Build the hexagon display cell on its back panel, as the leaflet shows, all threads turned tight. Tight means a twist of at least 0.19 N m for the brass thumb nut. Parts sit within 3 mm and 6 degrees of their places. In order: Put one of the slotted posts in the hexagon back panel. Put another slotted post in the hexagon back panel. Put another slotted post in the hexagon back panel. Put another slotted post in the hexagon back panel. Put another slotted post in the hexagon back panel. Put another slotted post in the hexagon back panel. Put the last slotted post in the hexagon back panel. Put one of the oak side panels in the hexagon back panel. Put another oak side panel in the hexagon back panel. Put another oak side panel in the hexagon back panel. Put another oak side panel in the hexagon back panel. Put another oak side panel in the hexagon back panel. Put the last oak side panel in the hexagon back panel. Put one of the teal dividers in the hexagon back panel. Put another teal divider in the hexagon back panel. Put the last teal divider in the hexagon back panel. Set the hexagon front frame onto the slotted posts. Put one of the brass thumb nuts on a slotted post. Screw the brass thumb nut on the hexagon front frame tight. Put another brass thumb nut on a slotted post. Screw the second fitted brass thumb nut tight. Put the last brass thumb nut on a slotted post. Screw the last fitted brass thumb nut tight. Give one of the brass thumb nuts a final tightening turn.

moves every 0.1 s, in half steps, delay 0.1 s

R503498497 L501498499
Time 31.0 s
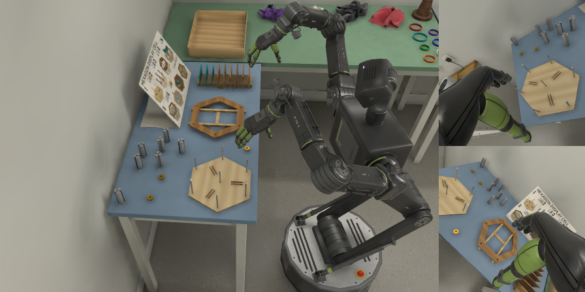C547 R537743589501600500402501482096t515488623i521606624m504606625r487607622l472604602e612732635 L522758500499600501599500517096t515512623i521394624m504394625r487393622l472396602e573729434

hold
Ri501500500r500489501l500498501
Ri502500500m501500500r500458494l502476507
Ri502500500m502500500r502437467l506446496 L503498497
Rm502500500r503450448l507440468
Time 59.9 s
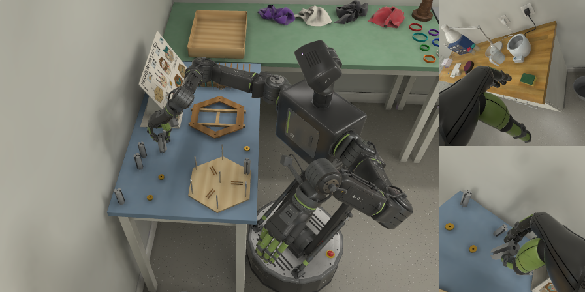C547 R437779519501600500400501500020t515527624i524561626m506564626r490541557l479541552e473752593 L530725382500600500582500558096t515512623i521394624m504394625r487393622l472396602e607726404

R573484426500464500500e488488459
R572496425500464500500e488492456
R569500428500464500500r500501499l500500499
R565502435500468500500
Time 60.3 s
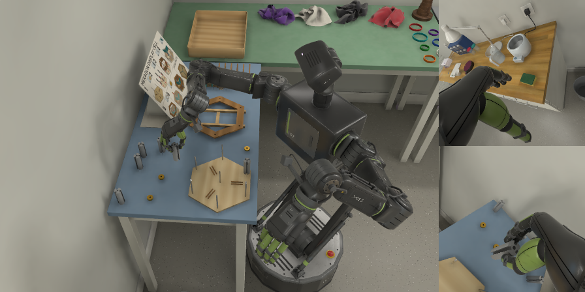C547 R450778505500600500403500476020t515527624i524561626m507564626r490542557l478542552e471751586 L530725382500600500581500558096t515512623i521394624m504394625r487393622l472396602e607726404

R559506443499472499500
R545516457499478499500
R529524475499486499500
R513524490
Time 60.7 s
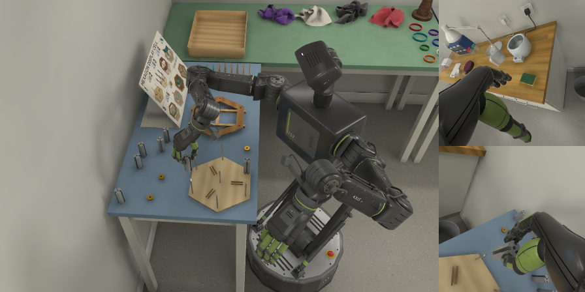C547 R461781493501600501409501458020t515527624i524561626m507564626r490543556l478542551e469751578 L530725382500600501582500558096t515512623i521394624m504394625r487393622l472396602e607726404

R504522499500498500500
hold
hold
hold
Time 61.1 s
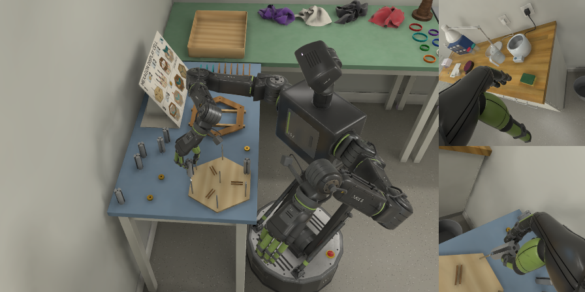C547 R462784492501600501410501457020t515527624i524561626m507564626r490543556l478542551e469753577 L530725382500600500582500558096t515512623i521394624m504394625r487393622l472396602e607726404

R501500501
R501504501
R500508503
R500508503
R500510500
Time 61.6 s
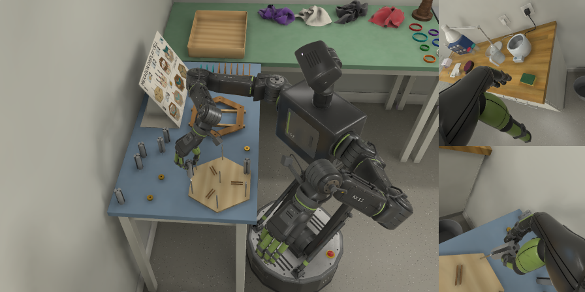C547 R462786492501600501410501457020t515527624i524561626m507564626r490543556l478542551e469754577 L530725382500600500582500558096t515512623i521394624m504394625r487393622l472396602e607726404

R500510500500502500500
R499508501
R499508501
R501510501
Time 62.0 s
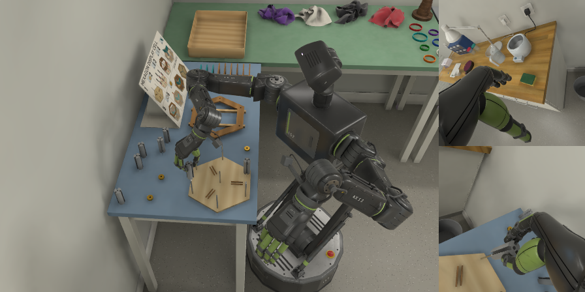C547 R462788492501600501409501458020t515527624i524561626m507564626r490543556l478542551e469755577 L530725382500600501581500558096t515512623i521394624m504394625r487393622l472396602e607726404

R501508501
R501506501503502500500
R499506501
R500508500500500500500
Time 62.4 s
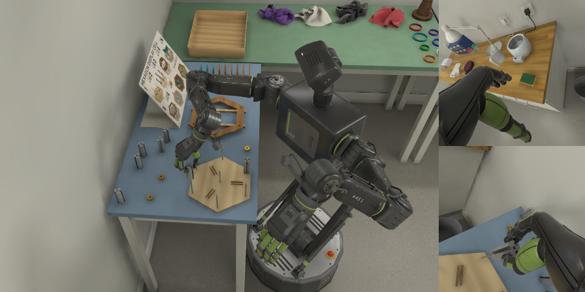C547 R462791492501600502409502458020t515527624i524561626m507564626r490543556l478542551e468756576 L530725382500600500582500558096t515512623i521394624m504394625r487393622l472396602e607726404

R501508501
R501508504
R501508504
R501508501
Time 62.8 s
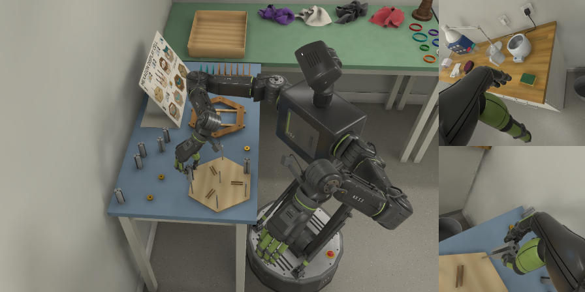C547 R462793492501600502409502458020t515527624i524561626m507564626r490543556l478542551e468757577 L530725382500600500582500558096t515512623i521394624m504394625r487393622l472396602e607726404

R501506501
hold
hold
R501508501
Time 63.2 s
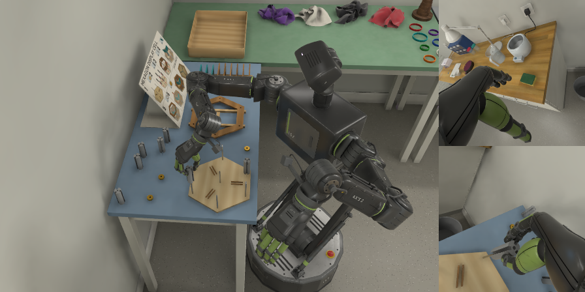C547 R462794492501600502409502458020t515527624i524561626m507564626r490543556l478542551e468758577 L530725382500600500582500558096t515512623i521394624m504394625r487393622l472396602e607726404

R501524501e500504503
R501538501
R501548501
R501556501
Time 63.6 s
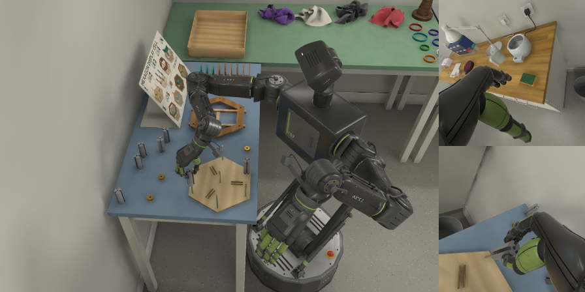C547 R462801492501600502409502458020t515527624i524561626m507564626r490543556l478542551e469759577 L530725382500600500582500558096t515512623i521394624m504394625r487393622l472396602e607726404

R501556501t502514496i498492497
R500550503
R501542501
R501530501
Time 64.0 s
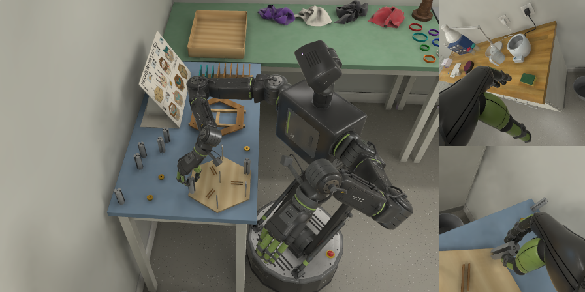C547 R462813492501600502409502458020t515526624i524560625m507563625r490543556l478542551e469765578 L530725382500600500582500558096t515512623i521394624m504394625r487393622l472396602e607726404

R501518501
R501508501
hold
hold
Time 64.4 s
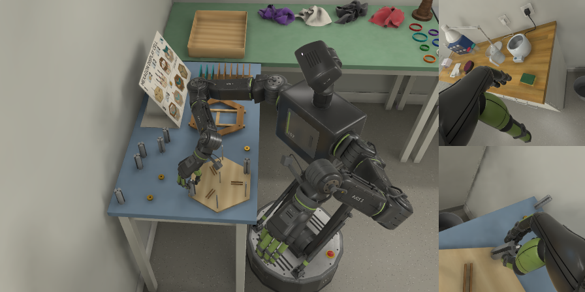C547 R462816492501600501409502458020t515526624i524560625m507563625r490543556l478542551e469768578 L530725382500600500582500558096t515512623i521394624m504394625r487393622l472396602e607726404

Rt501508499i499496499m500496499
Rt500499500i500499500m500499500
Rt500498500i500502500m500502500
Rt500496500i500504500m500504500
Rt500491500i500512500m500512500r500499502l500499501
Rt500487500i500518500m500516500r500497503l501497503
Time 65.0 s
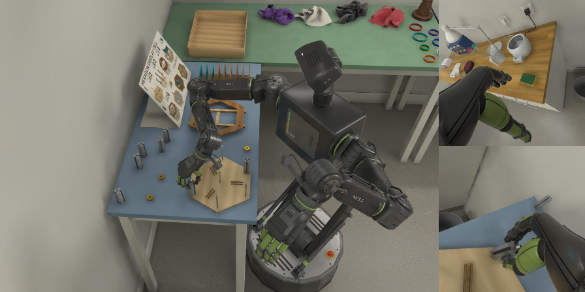C547 R462816492501600502409502458025t515524624i524563626m507565626r490543556l478542551e469768578 L530725382500600500581500558096t515512623i521394624m504394625r487393622l472396602e607726404

Rt500492500i500514500m500512500r500498506l501498505
Rt500497500m500505500r500499504
Rr500500503
Rr500500502l500500502
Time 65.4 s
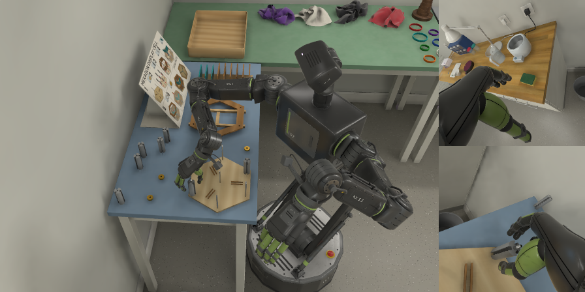C547 R462816492501600502409502458052t515513624i524580626m507580626r490540561l479539555e469768578 L530725382500600500582500558096t515512623i521394624m504394625r487393622l472396602e607726404

R501488501r500500502
R501470501r500500502l500500502
R499450504r500500502
R494434506500502500500r500500502l501500502e497466500
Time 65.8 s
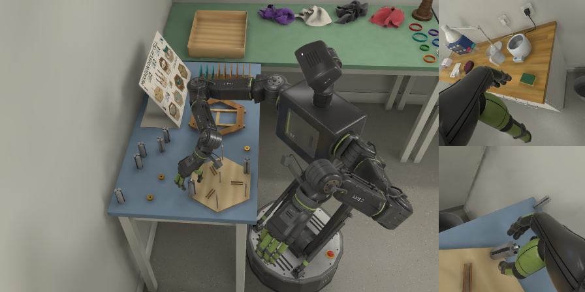C547 R462814492501600502409502458052t515513624i524580626m507580626r490540564l478539557e469767578 L530725382500600500582500558096t515512623i521394624m504394625r487393622l472396602e607726404

R476430512500508500500e499464501
R447434520500516500500r500500501e500468506
R427450529500522500500e500476514
R415466533499524501500
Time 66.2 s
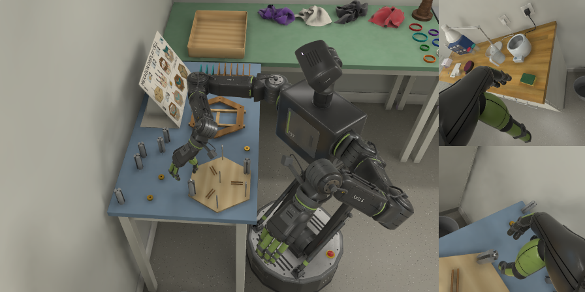C547 R456800494501600502407502464052t515513624i524580626m507580626r490540566l479539559e469760579 L530725382500600500582500558096t515512623i521394624m504394625r487393622l472396602e607726404

R407480537499528501500
R405490537499528501500
R406496535501528501500
R408498534501528501500
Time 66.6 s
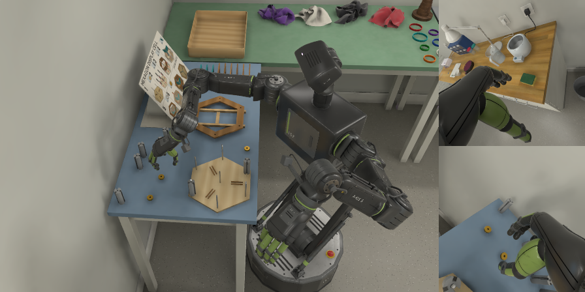C547 R436795501501600501401501483052t515513624i524580626m507580626r490540566l479539559e469758581 L530725382500600500582500558096t515512623i521394624m504394625r487393622l472396602e607726404

R410500534499528501500
R415504533499526501500e496498484
R423506530500522503500e495498477
R435508524500520503500e495500474
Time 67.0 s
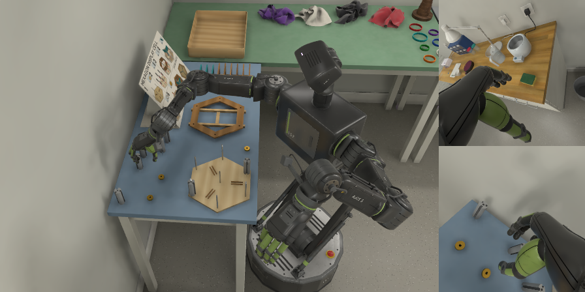C547 R415796508502600500400502504052t515513624i524580626m507580626r490540566l479539559e469758578 L530725382500600500581500558096t515512623i521394624m504394625r487393622l472396602e607726404

R452514519500516503500e497506480
R469518511500510503500e497506483
R484516507
R496506504500502500500
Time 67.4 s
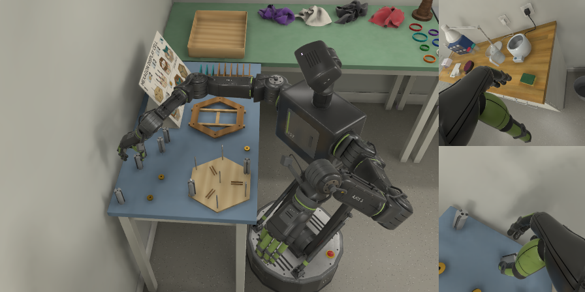C547 R404799512501600500401501516052t515513624i524580626m507580626r490540566l479539559e468759575 L530726382500600500581500558096t515512623i521394624m504394625r487393622l472396602e607726404

hold
hold
hold
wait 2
R501498499
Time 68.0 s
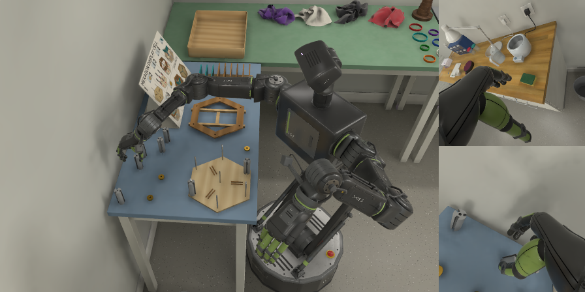C547 R403800512501600501401501517052t515513624i524580626m507580626r490540566l479539559e468759574 L530725382500600500582500558096t515512623i521394624m504394625r487393622l472396602e607726404

hold
hold
hold
R503498503 B500500505
B499501519
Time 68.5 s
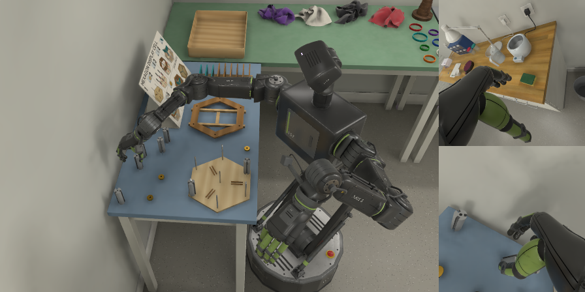C547 R403800512501600501401501516052t515513624i524580626m507580626r490540566l479539559e468759574 L530725382500600500581500558096t515512623i521394624m504394625r487393622l472396602e607726404

B497501537
B496501549
B496502550
B497502541
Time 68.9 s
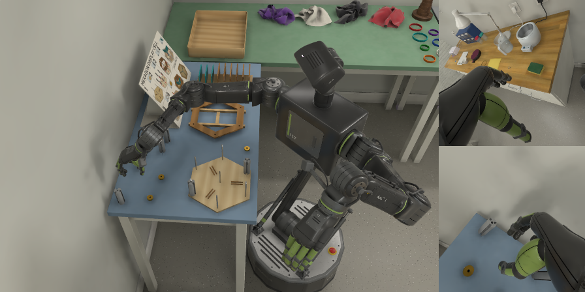C547 R408800488501600501400501503052t515513624i524580626m507580626r490540566l479539559e464759558 L552725376500600500573500568096t515512623i521394624m504394625r487393622l472396602e625726408

B498501523
hold
hold
hold
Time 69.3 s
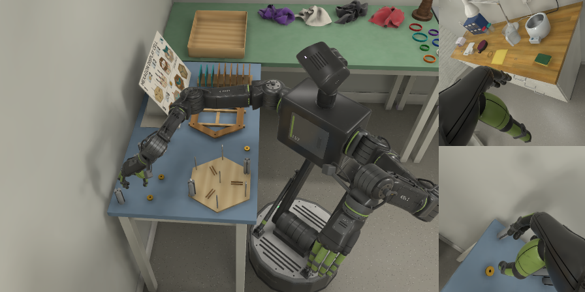C547 R411800481501600501400501499052t515513624i524580626m507580626r490540566l479539559e464759553 L559725374500600501570500571096t515512623i521394624m504394625r487393622l472396602e630726410

hold
hold
hold
hold
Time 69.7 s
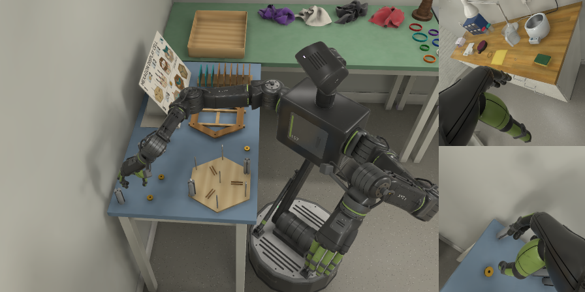C547 R410800481501600501400501499052t515513624i524580626m507580626r490540566l479539559e464759553 L558725375500600500570500571096t515512623i521394624m504394625r487393622l472396602e630726410

hold
R497498503
R484498504500504500500
R467498507500510500500
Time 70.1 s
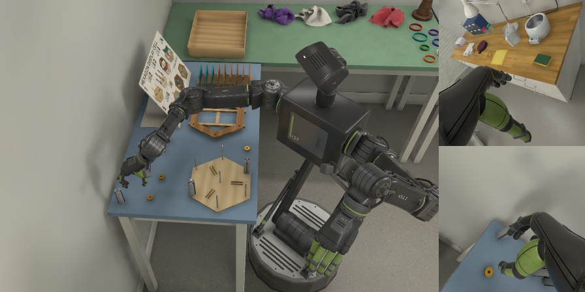C547 R410800481501600501400501499052t515513624i524580626m507580626r490540566l479539559e464759553 L558725375500600500570500571096t515512623i521394624m504394625r487393622l472396602e630726410

R449500511500514500500
R436502515499518501500
R432506513499520501500
R438512513499518501500
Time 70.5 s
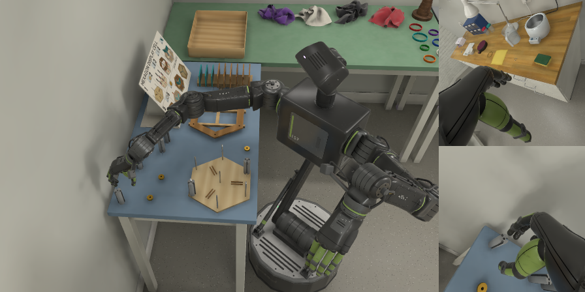C547 R398801483501600500401501511052t515513624i524580626m507580626r490540566l479539559e464759547 L558725375500600500570500571096t515512623i521394624m504394625r487393622l472396602e630726410

R459524509500512503500
R483532505500506503500
R496530504
R499522504
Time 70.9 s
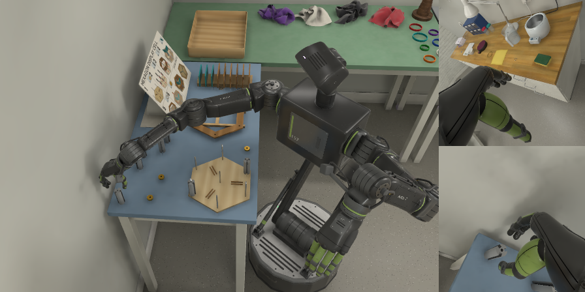C547 R390807484501600500402501519052t515513624i524580626m507580626r490540566l479539559e466760537 L558725374500600500570500571096t515512623i521394624m504394625r487393622l472396602e630726410

R500512503
hold
hold
R504496501
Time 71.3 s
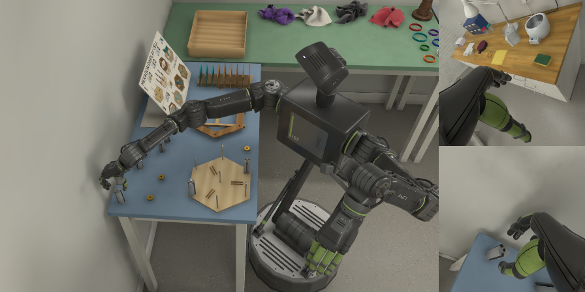C547 R389809484500600500402500519052t515513624i524580626m507580626r490540566l479539559e467762537 L558725375500600500570500571096t515512623i521394624m504394625r487393622l472396602e630726410

hold
hold
hold
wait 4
R503510503500496500500t500505500i500495500m500494500
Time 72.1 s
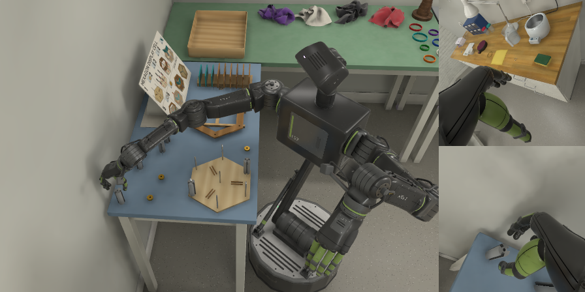C547 R390809484500600500402500519052t515513624i524580626m507580626r490540566l479539559e467762537 L558725375500600500570500571096t515512623i521394624m504394625r487393622l472396602e630726410

R504524501500494500500
R503530503500496500500t500505500i500495500m500494500
R501528501t500504500i500494500m500494500
R503524503t500504500i500494500m500494500
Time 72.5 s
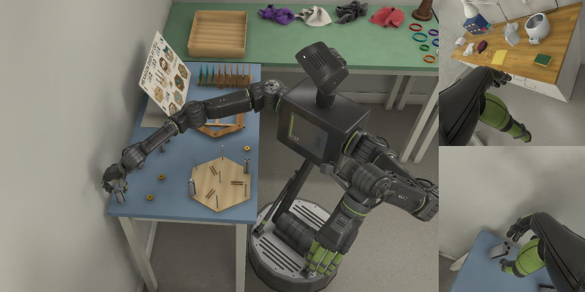C547 R390815485500600500401500516041t515518624i524574626m507573626r490540566l479539559e466764538 L558725375500600500570500571096t515512623i521394624m504394625r487393622l472396602e630726410

R503516500t500504500i500494500m500494500
Rt500504500i500494500m500494500
R504500501t500505500i500494500m500494500
R503498503t500505500i500494500m500494500
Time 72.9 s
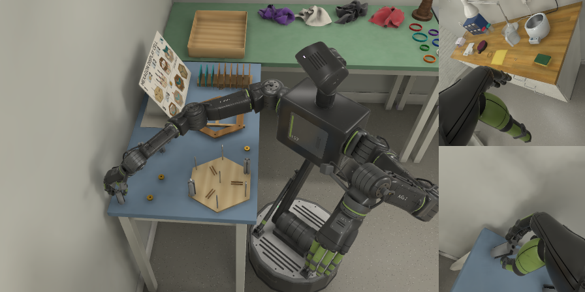C547 R390818484500600500401500516028t515523625i524566626m507566626r490540566l479539559e467766538 L558725375500600500570500571096t515512623i521394624m504394625r487393622l472396602e630726410

Rt500505500i500494500m500494500
Rt500500499i500493500m500498499
R501494501t500504499i499498499m499497498
R503476503t501511497i499497498m499495497r500500498l500500499
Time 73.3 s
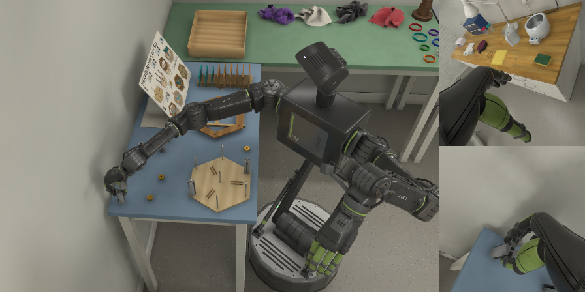C547 R390818484500600500401500516023t515524625i524561626m507562626r490540566l479539559e467766538 L558725375500600500570500571096t515512623i521394624m504394625r487393622l472396602e630726410

R503454503t501517497i499496498m499494498r500500497l500500497
R504430501t501513497m500495498l501500497e499466499
R508412500500498500500r500500497e497454500
R517400500500496500500t500510498i499494498r500500497l501501498
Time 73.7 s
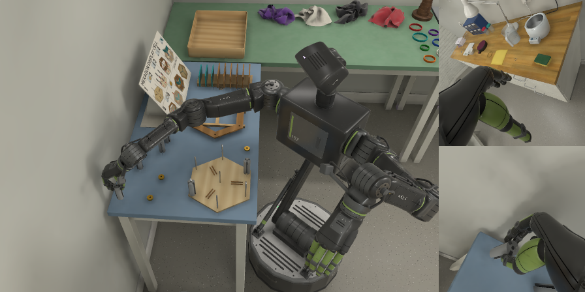C547 R390807484500600500401500516020t515527624i524562626m506562626r490540563l479539557e466762539 L558725375500600500570500571096t515512623i521394624m504394625r487393622l472396602e630726410

R531398500500494500500m500494498l500500498
R554408498500492500500r500500497l500500498
R575422494500488500500t501512497l500500498
R592444492501484499500t501513496i499494498m500493497r500501497l500501498
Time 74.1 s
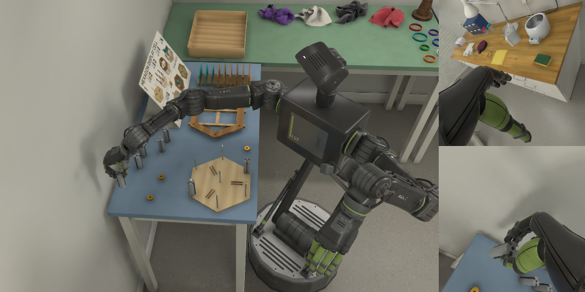C547 R399787484500600500401500510020t515526625i524561625m506562626r490540560l479539554e465753544 L558725375500600501570500571096t515512623i521394624m504394625r487393622l472396602e630726410

R603466492501482499500t501515496l500501498e496490545
R610482490499480499500i498493498m499492497e497498542
R612494489500480497500r500501499l500501499e498502530
R612500489500480497500e500504523
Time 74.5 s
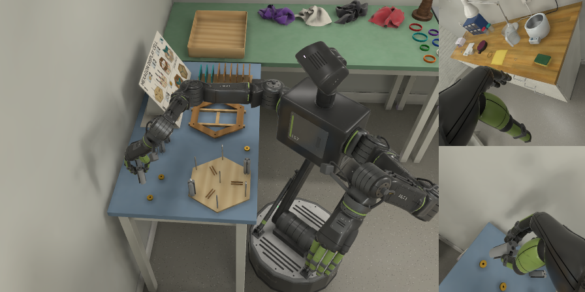C547 R424780481500600500400500495020t515527624i523561625m506562626r490541557l479541552e464751556 L558725375500600501570500571096t515512623i521394624m504394625r487393622l472396602e630726410

R612500489500480497500r499501499l500501499e500502514
R613500490501480499500
R615498489501480499500
R613500488500480497500r500502499
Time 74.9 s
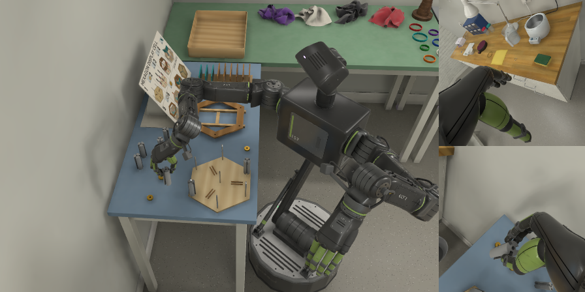C547 R445780480499600501402499482020t515527624i523561625m506561626r490542556l478542551e464751559 L558725375500600500570500571096t515512623i521394624m504394625r487393622l472396602e630726410

R613500488500480497500e500494483
R613502488500480497500e503472480
R612502489500482497500e506456477
R605504490501482499500e509452472
